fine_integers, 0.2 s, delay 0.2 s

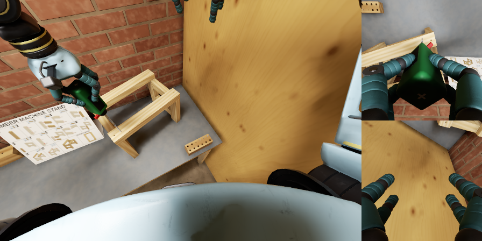R 516 -106 1476, 35 -28 -90, 64 77 1, 78, tips 19 -47 131, 19 47 131, -19 47 131, -19 -47 131. L 400 227 1322, 0 -2 -100, -33 94 -2, 17, tips 19 17 129, 19 -17 129, -19 -17 129, -19 17 129. Base. Camera 122 -7 1596, 51 -7 -86, -13 -99 0
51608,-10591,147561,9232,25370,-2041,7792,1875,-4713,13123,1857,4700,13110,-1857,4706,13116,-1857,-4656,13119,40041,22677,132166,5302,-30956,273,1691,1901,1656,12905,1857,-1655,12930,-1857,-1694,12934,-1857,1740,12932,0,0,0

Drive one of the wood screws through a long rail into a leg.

51598,-10573,147567,9240,25374,-2030,7740,1875,-4692,13124,1857,4664,13113,-1857,4693,13114,-1857,-4689,13117,40010,26920,130935,5291,-31085,178,191,1699,-1766,10880,2057,3231,8135,-1657,3191,7939,-1657,-3163,7936,1,16,1
